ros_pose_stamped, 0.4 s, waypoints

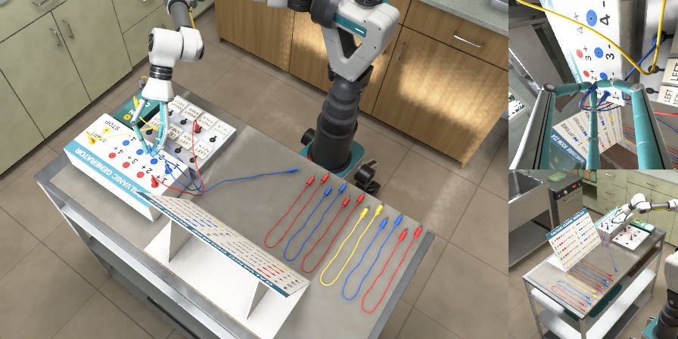R 728 -191 146, 59 29 -75, -72 61 -33, 11, tips 0 -10 198, 13 8 198, -9 6 198. Base. Camera 1078 501 1157, -41 -36 -84, -67 74 1
pose: {position: {x: 0.7282, y: -0.1912, z: 0.1463}, orientation: {x: -0.441, y: 0.826, z: -0.011, w: 0.352}}
gripper: {position: 0.0107}
thumb: {thumb_x: 0.0000, thumb_y: -0.0096, thumb_z: 0.1984}
index: {index_x: 0.0131, index_y: 0.0076, index_z: 0.1984}
middle: {middle_x: -0.0088, middle_y: 0.0058, middle_z: 0.1983}
base: {forward: 0.0000, left: 0.0000, turn_left: 0.000}

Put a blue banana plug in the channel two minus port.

pose: {position: {x: 0.7300, y: -0.1900, z: 0.1375}, orientation: {x: -0.440, y: 0.826, z: -0.012, w: 0.352}}
gripper: {position: 0.0004}
thumb: {thumb_x: 0.0000, thumb_y: 0.0047, thumb_z: 0.1931}
index: {index_x: -0.0068, index_y: -0.0053, index_z: 0.1885}
middle: {middle_x: 0.0092, middle_y: -0.0071, middle_z: 0.1903}
base: {forward: 0.0002, left: 0.0001, turn_left: 0.000}
